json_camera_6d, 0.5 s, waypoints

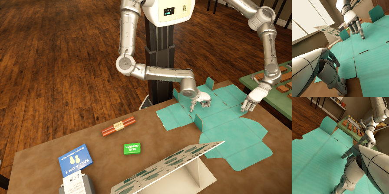R 330 60 1022, 9 71 70, 96 -26 14, 75, tips 8 -13 132, 17 111 135, 7 47 81, -11 43 72. L 577 75 983, -12 81 57, 76 -30 58, 26, tips 15 -20 123, 17 -78 123, 6 -47 80, -11 -44 72. Base. Camera 1595, -8 -71 -70
{"right": {"position": [0.330, 0.060, 1.022], "rotation": [-0.277, -0.653, 0.705, 0.957, -0.257, 0.138], "gripper": 0.075, "thumb": [0.008, -0.013, 0.132], "index": [0.017, 0.111, 0.135], "middle": [0.007, 0.047, 0.081], "ring": [-0.011, 0.043, 0.072]}, "left": {"position": [0.577, 0.075, 0.983], "rotation": [-0.638, -0.501, 0.584, 0.761, -0.296, 0.577], "gripper": 0.026, "thumb": [0.015, -0.020, 0.123], "index": [0.017, -0.078, 0.123], "middle": [0.006, -0.047, 0.080], "ring": [-0.011, -0.044, 0.072]}, "base": [0.000, 0.000, 0.000]}

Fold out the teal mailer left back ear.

{"right": {"position": [0.329, 0.071, 1.033], "rotation": [-0.282, -0.658, 0.699, 0.955, -0.264, 0.137], "gripper": 0.060, "thumb": [0.010, -0.006, 0.133], "index": [0.016, 0.099, 0.137], "middle": [0.007, 0.047, 0.081], "ring": [-0.011, 0.043, 0.071]}, "left": {"position": [0.575, 0.073, 0.979], "rotation": [-0.639, -0.503, 0.582, 0.759, -0.291, 0.582], "gripper": 0.011, "thumb": [0.016, -0.026, 0.122], "index": [0.017, -0.077, 0.124], "middle": [0.007, -0.047, 0.080], "ring": [-0.011, -0.044, 0.071]}, "base": [0.000, 0.000, 0.000]}
